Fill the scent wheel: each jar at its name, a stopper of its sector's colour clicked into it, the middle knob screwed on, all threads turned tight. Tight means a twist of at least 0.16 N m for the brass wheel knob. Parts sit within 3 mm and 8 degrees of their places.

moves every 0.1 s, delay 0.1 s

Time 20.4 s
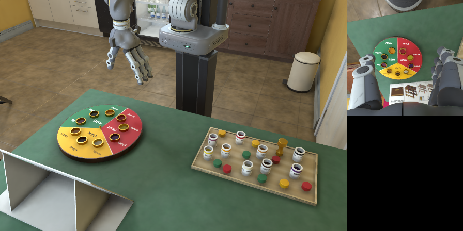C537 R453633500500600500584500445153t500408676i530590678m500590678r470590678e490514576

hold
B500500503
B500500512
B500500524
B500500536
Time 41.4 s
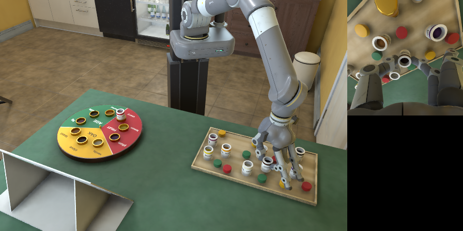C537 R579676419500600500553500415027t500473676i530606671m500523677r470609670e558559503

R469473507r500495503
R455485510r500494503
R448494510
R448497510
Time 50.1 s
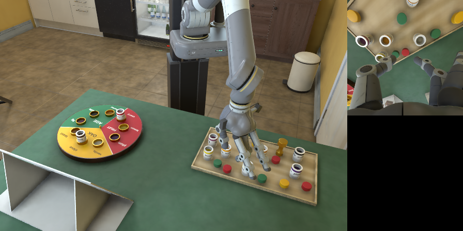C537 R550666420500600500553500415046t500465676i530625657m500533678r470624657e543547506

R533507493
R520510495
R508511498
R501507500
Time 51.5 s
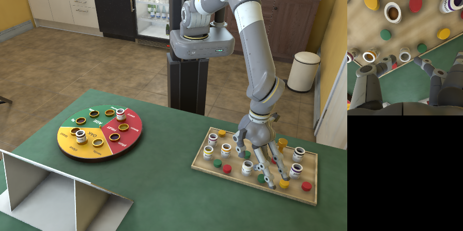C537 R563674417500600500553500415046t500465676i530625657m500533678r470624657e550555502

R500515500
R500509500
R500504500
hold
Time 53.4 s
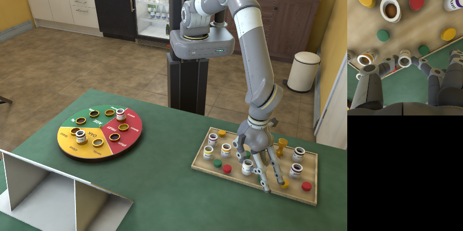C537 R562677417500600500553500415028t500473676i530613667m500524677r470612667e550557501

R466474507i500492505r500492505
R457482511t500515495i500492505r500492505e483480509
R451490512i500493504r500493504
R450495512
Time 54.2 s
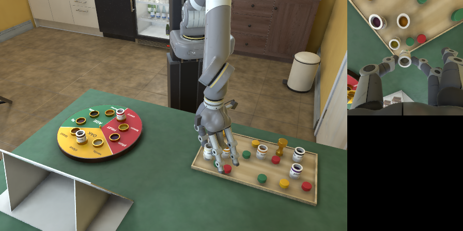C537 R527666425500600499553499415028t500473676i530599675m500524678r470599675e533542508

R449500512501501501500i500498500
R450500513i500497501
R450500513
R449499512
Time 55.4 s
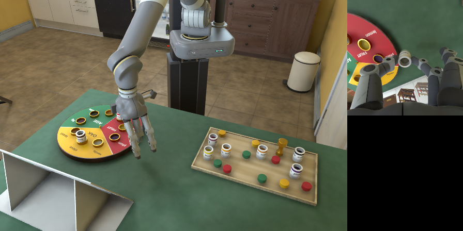C537 R460666442500600500552500415028t500473676i530595676m500524678r470597676e501542512

R450500512e476509502
R451501513e475511502
R456501511e477511503
R463502509e480511502
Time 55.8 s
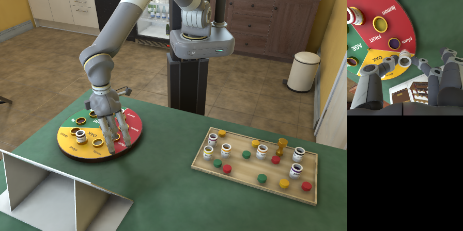C537 R438666447500600500552500415028t500473676i530595676m500524678r470597676e490546513

R474504506e486509501
R487508504e492507499
R496508501e497505498
Re499502499
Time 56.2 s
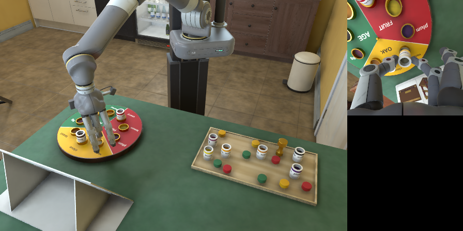C537 R426668450500600500552500415028t500473676i530595676m500524678r470597676e483550514

hold
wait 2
R500500500
hold
hold
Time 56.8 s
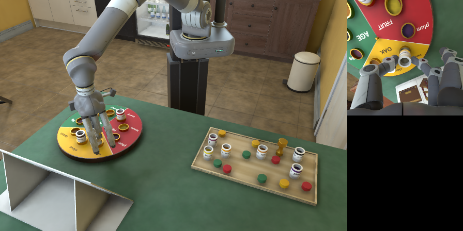C537 R425669450500600500552500415028t500473676i530595676m500524678r470597676e483551514

R500500500
R500502500
R500504500
R500504500
R500504500
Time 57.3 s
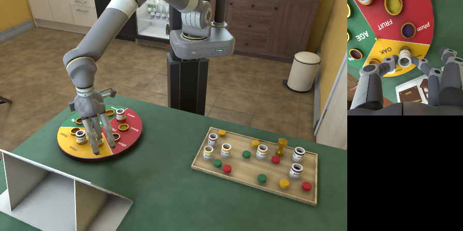C537 R425671450500600500552501415028t500473676i530595676m500524678r470597676e482551513

R500504500
R500505500
R500505500
R501505500
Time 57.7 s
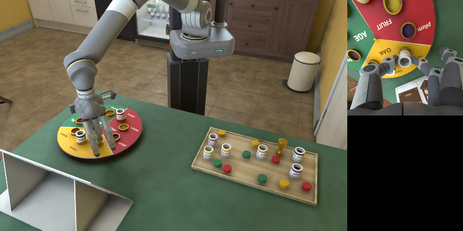C537 R425673450500600500552500415028t500473676i530595676m500524678r470597676e482552513

R501504501
R500504501
R500505500
R500504500
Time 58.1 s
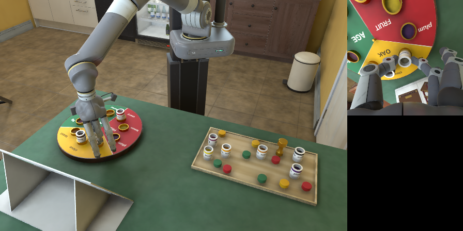C537 R425675450500600500552500415028t500473676i530595676m500524678r470597676e482553512

hold
hold
hold
Rt500508498m500488497
R500500500t500499500m500499500
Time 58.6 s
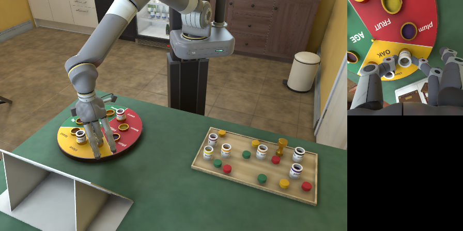C537 R425676450499600500552501415028t500473675i530595676m500524678r470597676e481554512

R500499500t500498500m500501500
R500497500t500497500m500502500
R500490500t500497500m500503500
R502483500t500493500i500508496m500507500r500508496
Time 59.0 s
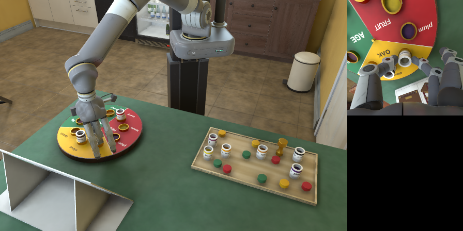C537 R425675450500600500552501415032t500471676i530595676m500526678r470597676e482553512

R515482497t500495500i500519490r500516491
R530485494t500496500i500520488r500520487
R543492491i500516489r500516488
R549497489i500510492r500509492
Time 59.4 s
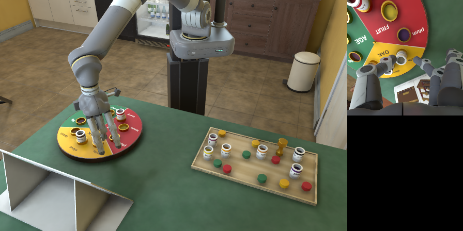C537 R432668449500600500552500415044t500465676i530611668m500532678r470612667e486548514

R552500489i500509493r500508493
R553500489500499499500i500506495
R553500489r500508494e529491496
R552500489r500507494e529493496
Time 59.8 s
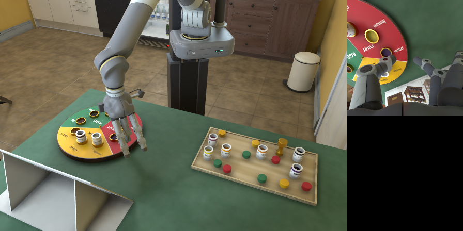C537 R454667444500600500552500415045t500464676i530624658m500533678r470617664e498542513

R553500489i500502498r500505496
R552500490i500503497r500503497
R552500489
R552499489r500502498
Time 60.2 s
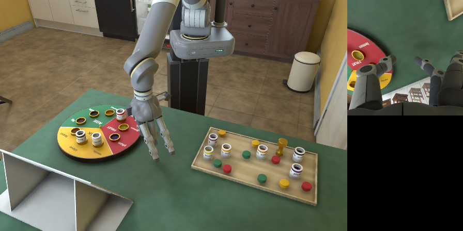C537 R478668439500600500553500415045t500464676i530622659m500533678r470623658e510539512

R552500489i500504496r500504496
R552500489
R552500489
R553500489
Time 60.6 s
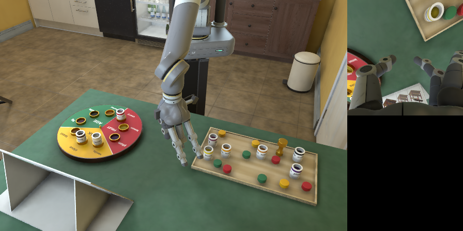C537 R501667434500600500553500415045t500464676i530622659m500533678r470622660e521539511

R553500490
R552500490
R552500489
R552500489
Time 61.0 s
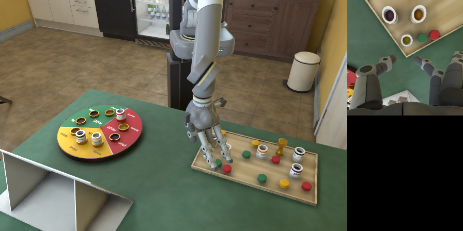C537 R524667430500600500553500415045t500464676i530622659m500533678r470622660e532540509

R552500489
R552499489
R552500489
R552500489
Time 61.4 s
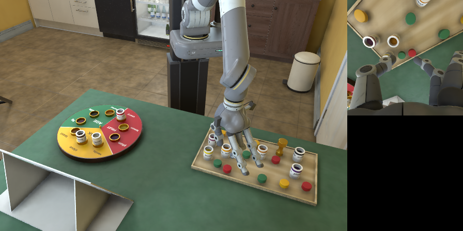C537 R547667425500600500553500415045t500464676i530622659m500533678r470622660e543545508

R552501489e528517497
R552500489e527518497
R553500490
R551500489
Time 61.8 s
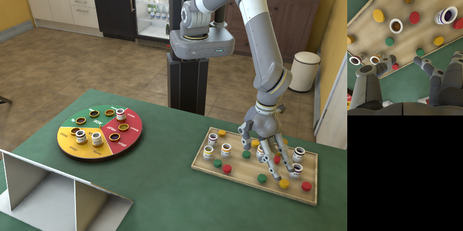C537 R570668420500600500553500415045t500464676i530622659m500533678r470622660e554552506

R551501489
R550501490
R543502491
R534503493
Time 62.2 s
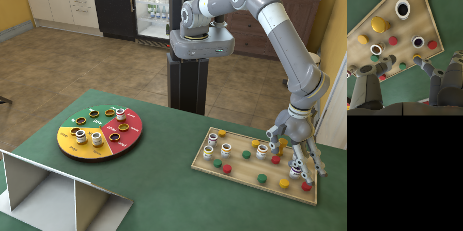C537 R593668415500600500553501415045t500464676i530622659m500533678r470622660e564564503

R521507495
R510509497
R503506499
hold
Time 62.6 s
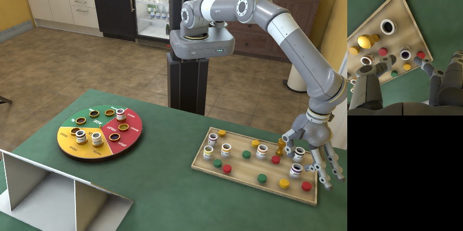C537 R604671413500600500553501415046t500464676i530622659m500533678r470622660e569574501

hold
hold
hold
hold
hold
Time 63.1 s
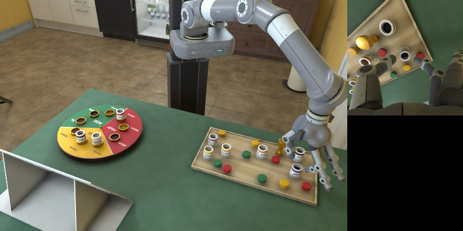C537 R604671413500600500553500415046t500464676i530622659m500533678r470622660e568574501

R499505500
R499510500
R499515500
R500517499
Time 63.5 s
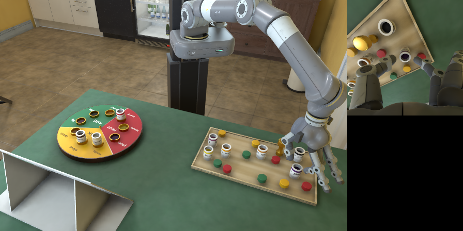C537 R604674413500600500553500415046t500464676i530622659m500533678r470622660e568575501

R500515500
R500509500
hold
R500501500
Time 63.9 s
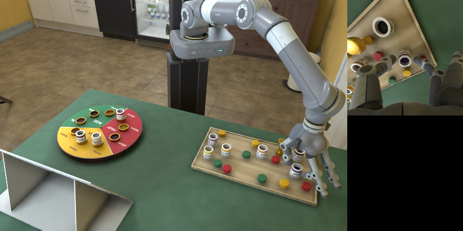C537 R603679413500600500553500415046t500464676i530622659m500533678r470622660e569578500

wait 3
Rt500508500i500503497m500491500r500503497
Rt500512500m500487500
Rt500512500m500487500
Rt500511500i500503497m500494500
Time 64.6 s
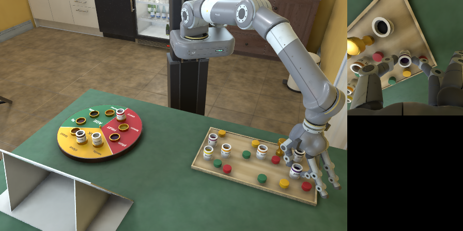C537 R604679413500600500553500415031t500471676i530622660m500525679r470621660e569578500

Rt500504498i500502498m500491496r500503497
Rt500509496i500499501m500481492r500499501
Rt500513494i500495504m500473489r500495504
Ri500493506m500476490r500493505
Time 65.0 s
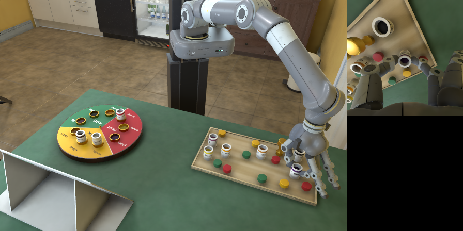C537 R604679413500600500553500415028t500472676i530620662m500524678r470619662e569578500

R499495500t500516494i500492506m500476490r500492506
R499486500i500493505m500476491r500492505
R492477502i500495503r500492505
R480470506r500493504
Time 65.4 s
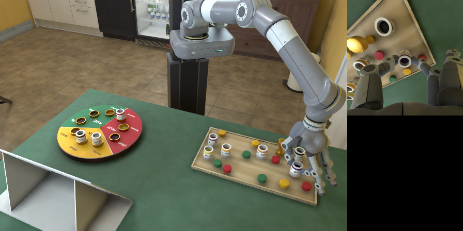C537 R603676413500600500553500415027t500473676i530608670m500523678r470609669e568577500

R466471510i500501499r500492504
R456478512
R451488513r500493503
R449494514r500493503
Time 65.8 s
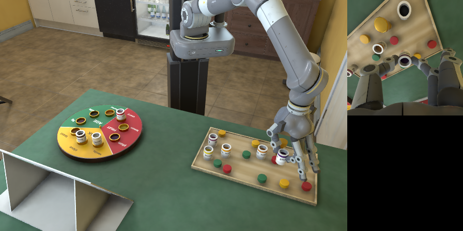C537 R587665417501600499553499415027t500473676i530603673m500523678r470601673e562560505

R448497515
R448498515
R448499514
R448500514
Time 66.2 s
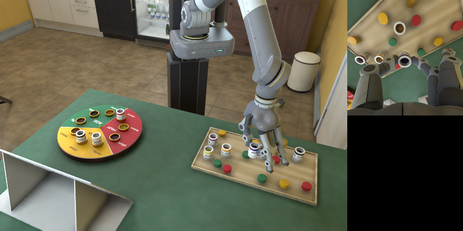C537 R564664424501600499553499415027t500473676i530603674m500523678r470595676e551547509

R448500514e481486507
R448500514
R449499514
R449499514
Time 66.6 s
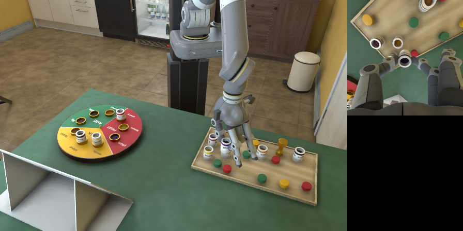C537 R541664430501600500553499415027t500473676i530603674m500523678r470595676e542540512

R448500514
R448500514
R448500514
R449499515
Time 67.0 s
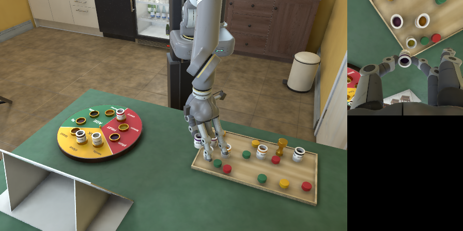C537 R518664436501600500553499415027t500473676i530603674m500523678r470595676e531536514

R449499514
R448500514
R448500514
R449500514
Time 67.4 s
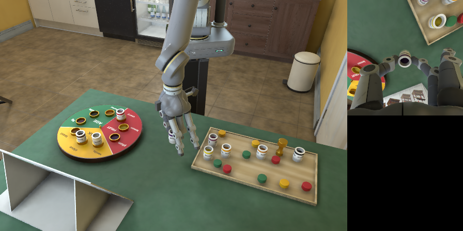C537 R496664442501600500553500415027t500473676i530603674m500523678r470595676e520533516

R449500515
R448500515
R448499514
R449500514
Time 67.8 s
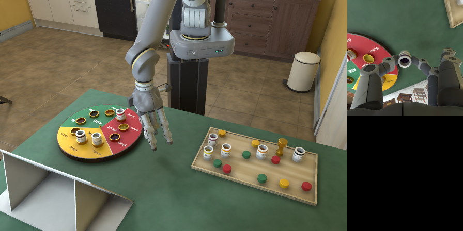C537 R473664449501600500553500415027t500473676i530603674m500523678r470595676e509534518

R449501514
R450502514
R454503512
R462506511e483509498
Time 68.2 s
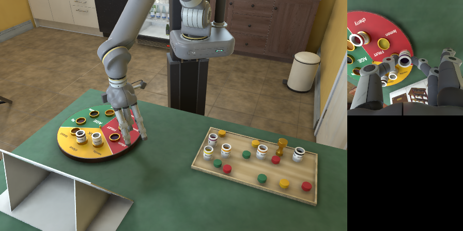C537 R450665455501600500553500415027t500473676i530603674m500523678r470595676e498536519

R474509507
R487511503
R496510501
hold
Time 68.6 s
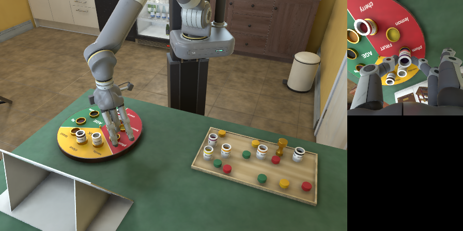C537 R440669458501600500553500415027t500473676i530603674m500523678r470595676e491540518

hold
hold
R500500501
hold
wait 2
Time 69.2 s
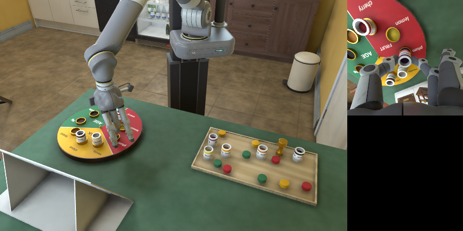C537 R440670458500600500553500415027t500473676i530603674m500523678r470595676e491540518

R500500500
R500502499
R500504499
R500505500
R500504500
R500504500
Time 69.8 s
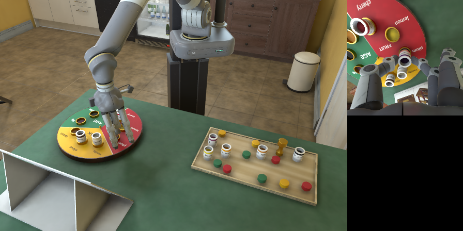C537 R440671457500600500553500415027t500473676i530603674m500523678r470595676e491541517

R500504500
R500505500
R500505500
R500504500
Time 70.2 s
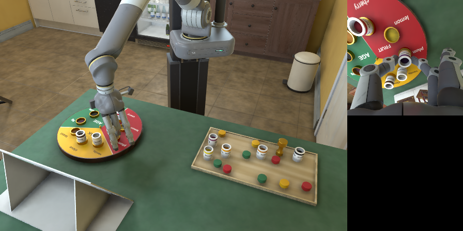C537 R440673457500600500553500415027t500473676i530603674m500523678r470595676e490542516

R500504501
R500505501
R500504500
hold
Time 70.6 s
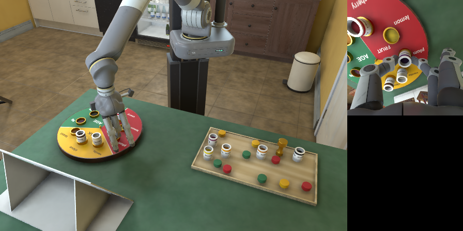C537 R440675457500600500553500415027t500473676i530603674m500523678r470595676e490543516

hold
Rt500512496i500504497m500481493
R500500500t500504499i500502499m500493498
R500499500t500499500i500501500m500501500
R500497500t500498500m500502500
R500491500t500497500m500503500
